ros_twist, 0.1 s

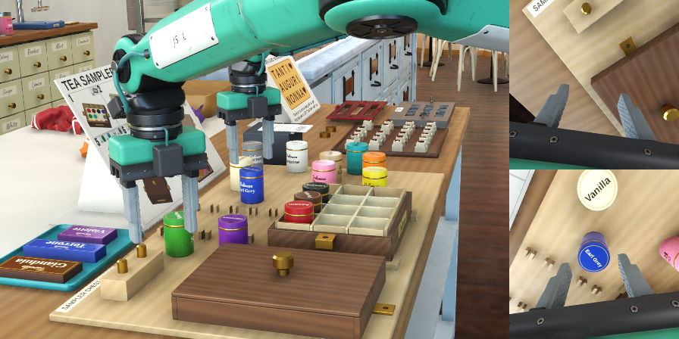R 689 -142 101, 0 0 -100, -71 -71 0, 59. L 641 349 129, 0 -1 -100, -70 -71 1, 63. Base. Camera 231 1196 451, 31 -92 -26, -95 -31 -3

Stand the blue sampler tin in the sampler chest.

right_twist: {linear: {x: 0.006, y: -0.002, z: -0.092}, angular: {x: 0.00, y: 0.00, z: 0.00}}
right_gripper: {position: 0.059}
left_twist: {linear: {x: 0.000, y: 0.000, z: 0.000}, angular: {x: 0.00, y: 0.00, z: 0.00}}
left_gripper: {position: 0.063}
cmd_vel: {linear: {x: 0.000, y: 0.000}, angular: {z: 0.00}}
